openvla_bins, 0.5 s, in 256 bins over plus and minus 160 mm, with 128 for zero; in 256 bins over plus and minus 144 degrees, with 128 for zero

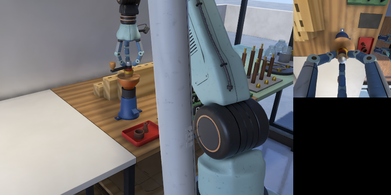R -71 -140 1052, -2 91 42, 20 41 -89, 31, tips 0 -23 146, 21 11 146, -21 12 146. Base. Camera 552, 3 -91 -42

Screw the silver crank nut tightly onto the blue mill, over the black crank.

128 128 128 128 135 131 11 128 134 128 122 125 128 134 125 128 128 128 128
